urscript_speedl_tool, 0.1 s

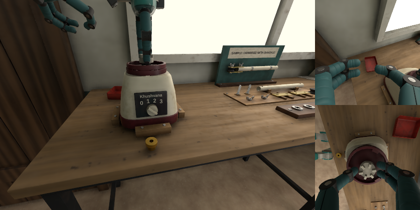R -30 28 347, 0 100 0, -14 0 99, 42, tips 0 -30 145, 12 29 146, -12 29 147. L -219 -40 420, 17 64 74, 97 0 -22, 29, tips 0 23 130, 12 -22 131, -12 -22 131. Base. Head 4 27. Camera 206, 0 45 89, 100 0 0

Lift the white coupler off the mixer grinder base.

speedl(in_tool([0.000, 0.000, 0.000, -0.03, 0.00, 1.93]), a=5) # right
rq_move(171) # right
set_thumb([0.000, 0.000, 0.000]) # right
set_index([0.000, 0.000, 0.000]) # right
set_middle([0.000, 0.000, 0.000]) # right
speedl(in_tool([0.000, 0.000, 0.000, 0.00, 0.00, 0.00]), a=5) # left
rq_move(198) # left
set_thumb([0.000, 0.000, 0.000]) # left
set_index([0.000, 0.000, 0.000]) # left
set_middle([0.000, 0.000, 0.000]) # left
set_base([0.000, 0.000, 0.00])
set_head([0.00, 0.00])
